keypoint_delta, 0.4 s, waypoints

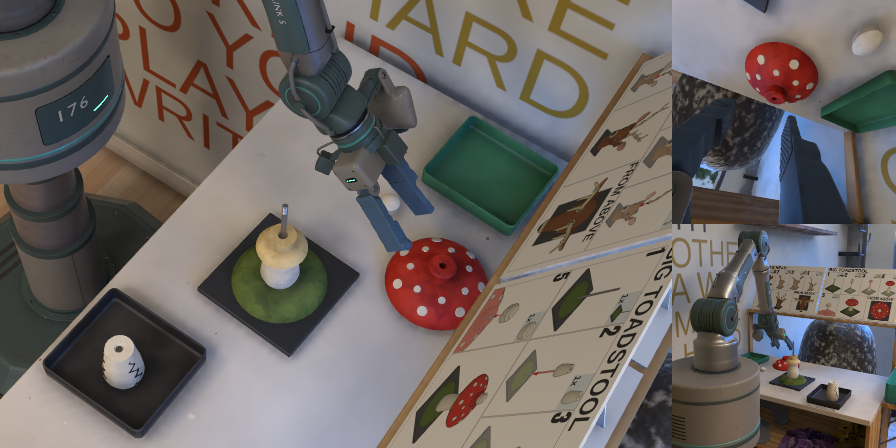R 216 1182 786, 64 72 -29, 41 0 91, 60. Camera 1317, 7 84 54, 100 -8 0

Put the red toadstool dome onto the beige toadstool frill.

R551572477504496500503497500
